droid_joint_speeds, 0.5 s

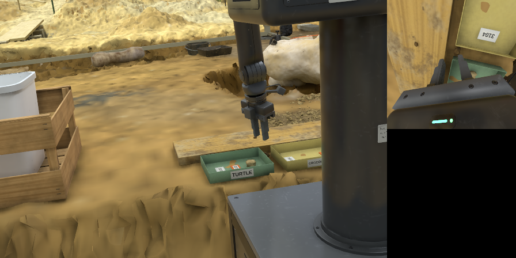R joints -13 94 -9 77 7 1 -107, 608 30 79, 17 -12 -98, -90 -43 -10, 33. Camera -752 417 531, 95 -12 -28, -15 -98 -10

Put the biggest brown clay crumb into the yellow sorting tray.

[0.23, 0.04, 0.16, -0.16, 0.14, 0.34, 0.18, 0.70]
